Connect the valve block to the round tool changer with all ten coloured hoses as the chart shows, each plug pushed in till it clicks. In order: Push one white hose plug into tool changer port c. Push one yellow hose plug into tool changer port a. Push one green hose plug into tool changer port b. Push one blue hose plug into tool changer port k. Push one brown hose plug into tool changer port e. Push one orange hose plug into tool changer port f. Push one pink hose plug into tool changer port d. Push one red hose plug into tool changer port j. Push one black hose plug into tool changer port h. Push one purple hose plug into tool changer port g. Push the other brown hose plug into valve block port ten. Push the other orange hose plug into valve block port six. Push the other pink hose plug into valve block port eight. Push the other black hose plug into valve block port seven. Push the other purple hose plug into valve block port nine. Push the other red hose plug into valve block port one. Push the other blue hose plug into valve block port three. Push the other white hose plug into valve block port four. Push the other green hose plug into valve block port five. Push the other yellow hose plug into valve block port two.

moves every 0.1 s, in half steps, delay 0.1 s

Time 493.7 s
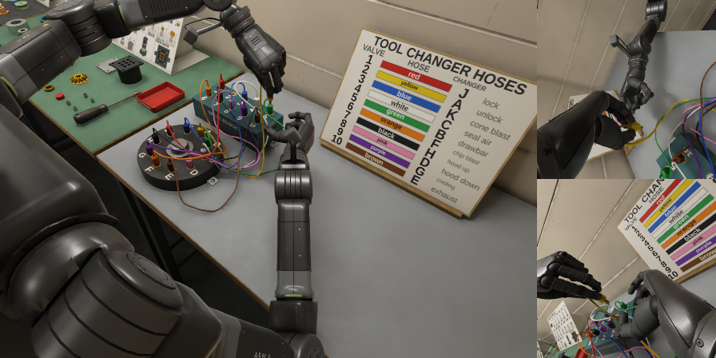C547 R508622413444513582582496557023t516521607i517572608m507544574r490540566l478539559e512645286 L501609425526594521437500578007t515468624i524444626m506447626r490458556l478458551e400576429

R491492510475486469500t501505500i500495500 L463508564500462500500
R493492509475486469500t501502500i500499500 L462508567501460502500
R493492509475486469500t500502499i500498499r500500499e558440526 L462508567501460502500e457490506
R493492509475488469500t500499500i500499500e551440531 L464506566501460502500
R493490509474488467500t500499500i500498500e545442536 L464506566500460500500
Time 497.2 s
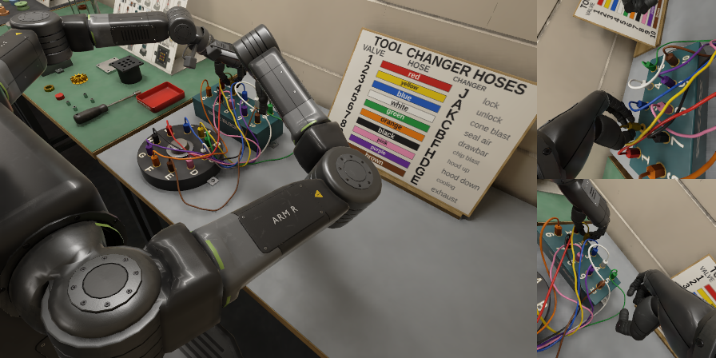C547 R502622423500600499536501593015t517526607i517568608m506544575r490540566l479539559e527594331 L475635473504596529400506493007t515468624i524444626m506447626r490458556l478458551e376583432

L499506496
Li498507497m499508496r500499499
Lt502484495i498508497m499509496
Lt502482495i498509497
Lt502481494m500509495
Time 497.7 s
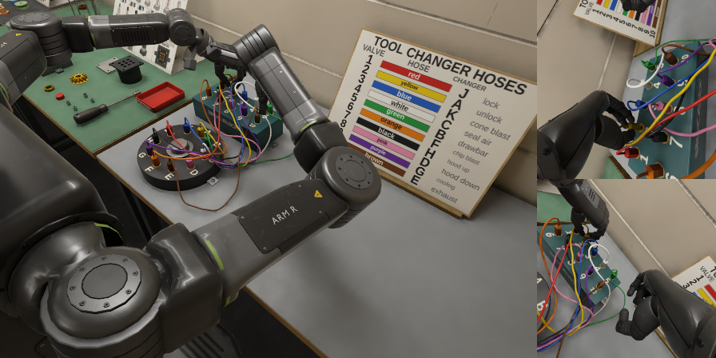C547 R501622423500600499536501593015t517526607i517568608m506544575r490540566l479539559e527594331 L475635473504596529400506493007t515468624i524444626m506448626r490457556l478458551e376583432

L501502497
L501508497i497510496m499510495
L499512498
L499518496
L499520498
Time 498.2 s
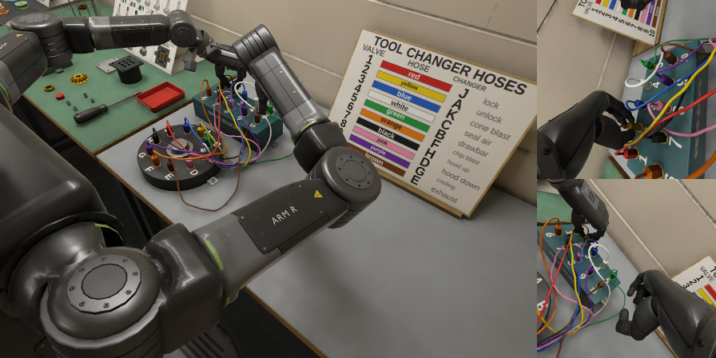C547 R501622423500600499536500593015t517526607i517568608m506544575r490540566l479539559e527594331 L475637473505596529400507493006t514468624i524445626m505448626r490457556l478458551e377584432

L499524496
L497526499
L497528499
L497524499e502504499
Le500502500
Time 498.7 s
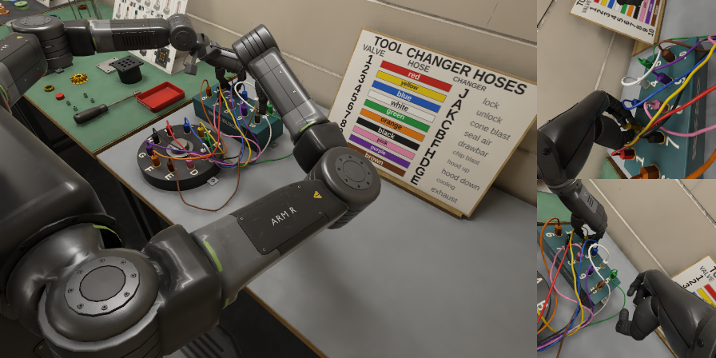C547 R501622423500600499536500593015t517526607i517568608m506544575r490540566l479539559e526594331 L475638473505595530401507493006t513468624i524445625m505448625r490457556l478458551e377585432

R500500500e502494499 L497520499
L497516499
L497510499
L497506499
L497504499
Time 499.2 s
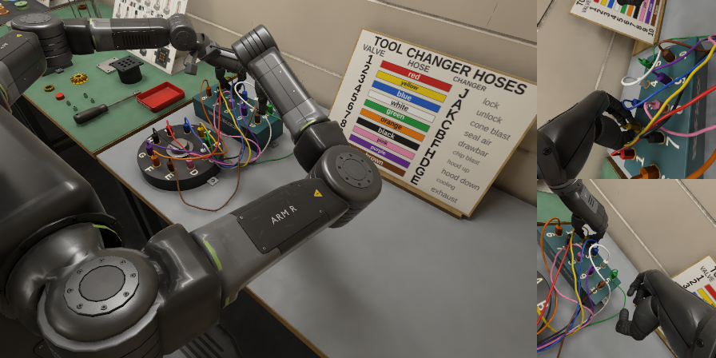C547 R501622423500600499536501593015t517526607i517568608m506544575r490540566l479539559e527593331 L475638473504596529400507493006t514468624i524445625m505448625r490457556l478458551e377584432

hold
hold
L497496497
L497488497
L499488498
hold
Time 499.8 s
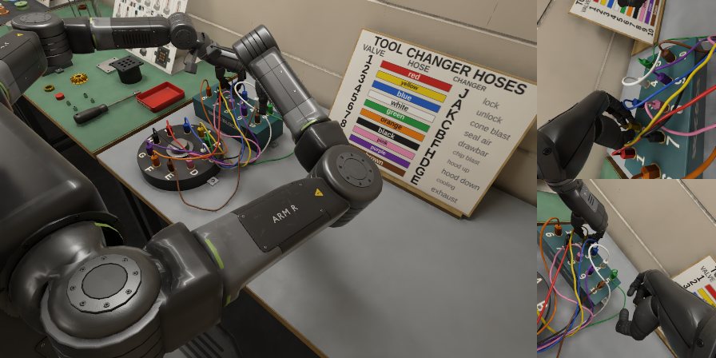C547 R502622423500600499536501593015t517526607i517568608m506544575r490540566l479539559e527593331 L475638473504596529400506493006t514468624i524445626m505448626r490457556l478458551e377584432

hold
L499490496
hold
hold
R506496489t499494500i499505500 L501494497t502483495i498508497m500507496r500500501l500500501
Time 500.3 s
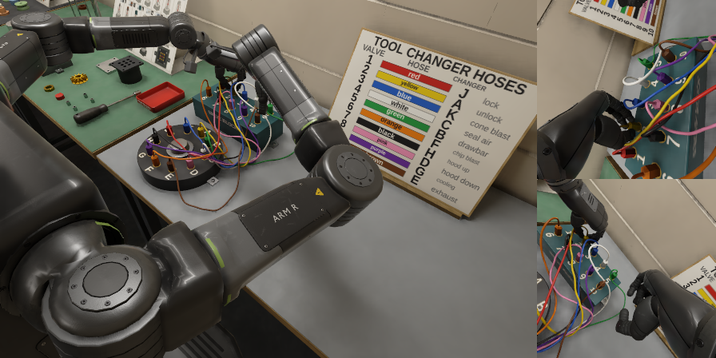C547 R501622423500600499536501593015t517526607i517568608m506544575r490540566l479539559e527593331 L475637474504596529400506493006t515468624i524444626m505448626r490457556l478458551e376584432

R515492479500498500500t498491500i498511500 L500498496t501492497i499500498m501498498r500502503l501501503
R529488465500496500500t497486508i498515509 L500498496t500502499i501490500m501488500r500502506l501502507
R541484451500494500500t499489508 L500498496t500506500i501489500m500488500r500502509l500502504
R556480435500494500500 Lt500508501i500491500m500486500
R567476424500492500500t499496502 Lt500507501i499496500m500493500l500500502
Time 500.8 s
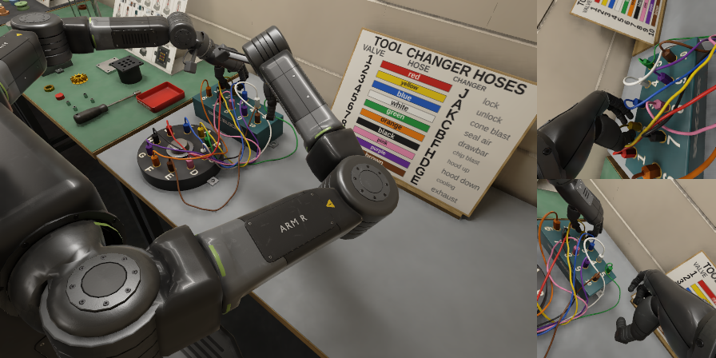C547 R509619415501600500533500594038t515511614i515584616m506544575r490540566l479539559e533593322 L475637474504596529400506493022t515471624i524433626m506435625r490460565l478461556e377584432

R571474418501492502500t499498501i500501500 Lt500505500m500497500
R571474418501490502500t500499501 Lt500504500
R571474418498492501500e538488412 L497490497i500501500m500501500l500500502
R571472418498492501500 L497478497
R569472419500492500500 L499458498
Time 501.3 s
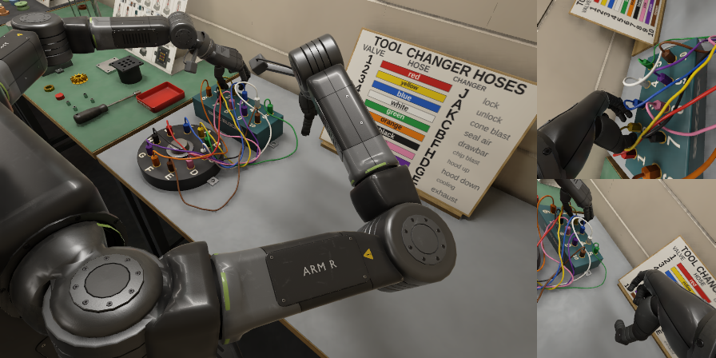C547 R526613395500600499526501597040t515509616i515585616m506544575r490540566l479539559e543591300 L475636473504596529400506493028t515475624i523433626m506432625r490460566l478461559e376583432

R567474419500490500500 L499442496t500501500
R561476426500492500500 L492430490497498499500l501500500
R549480439498494501500 L482428481494494500500t498501500
R533484459500496500500 L464430465487486499500e464464497
R520490475e503490475 L451440448478482500500t498504500i500496500m500497500
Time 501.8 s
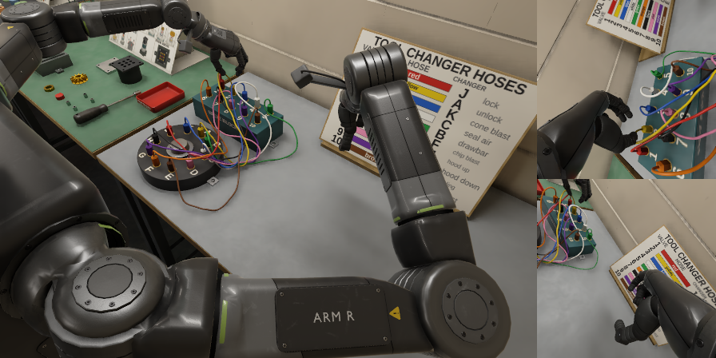C547 R541608378500600500520500598040t515509616i515585616m506544575r490540566l479539559e547590283 L471620468503597523401506487027t515475624i524433626m506433625r490460566l479461559e372577432

R508496488500498500500e501494487 L441446438473478502500t499509500i500491500m500491500
R502496495 L442448435473478502500t500513500i500486500m500486500
R499500498 L448456439475480501500t501512500i500487500m500486500
L456464449478482500500
L468472463483486500500t500504500
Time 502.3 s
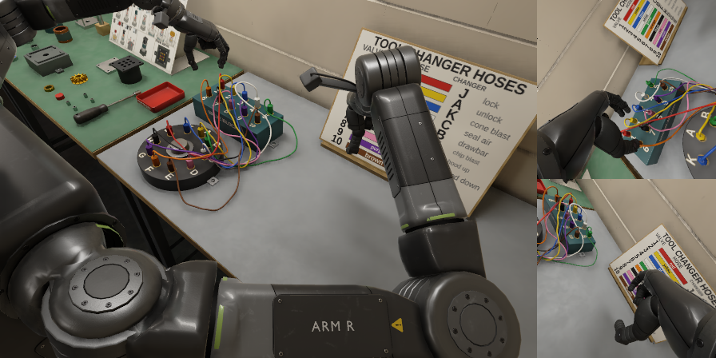C547 R541608377500600500519500598040t515509616i515585616m506544575r490540566l479539559e547589281 L458609454500600504405502469058t515490624i524417626m506416625r490460566l479461559e360572429

L480482476489492500500m500499500
L490490487
L496494495498500501500
L499498498
hold
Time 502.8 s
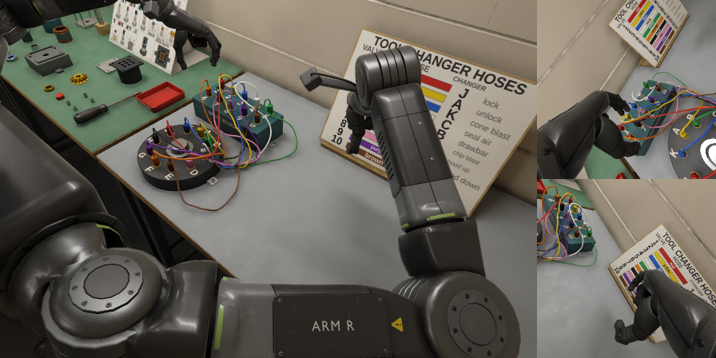C547 R542608377500600500519500598040t515509616i515585616m506544575r490540566l479539559e547589282 L456607452500600500405500467060t515491624i524416626m506416625r490460566l479461559e357571429

hold
hold
hold
hold
hold
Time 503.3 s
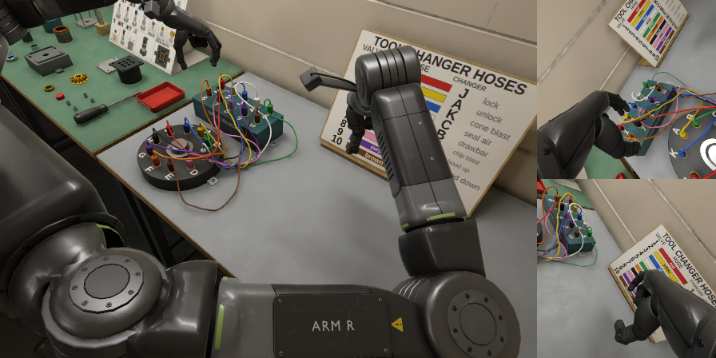C547 R541608377500600500519500598040t515509616i515585616m506544575r490540566l479539559e547589282 L456608452500600500405500468060t515491624i524416626m506416625r490460566l479461559e357571429

hold
hold
